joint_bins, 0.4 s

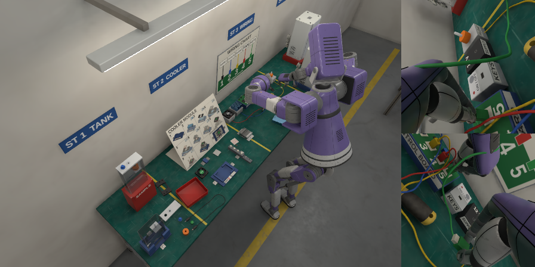R joints 94 64 -102 120 24 -57 49, 481 -247 105, 16 -33 -93, 91 42 0, 4, tips 15 33 124, 16 59 126, 7 45 63, -10 43 57. L joints 93 6 -100 71 32 -44 23, 595 -100 79, 42 23 -88, -50 87 -1, 0, tips 12 -41 126, 17 -49 125, 6 -45 63, -10 -43 56. Torso joints 464. Base. Camera -485 1110 1454, 53 -34 -78, -55 -83 -1

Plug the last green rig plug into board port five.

128 128 128 128 128 128 128 0 128 128 128 128 128 128 128 128 128 128 128 128 132 128 125 131 130 127 131 0 128 128 128 128 128 128 128 128 128 128 128 128 128 128 128 128
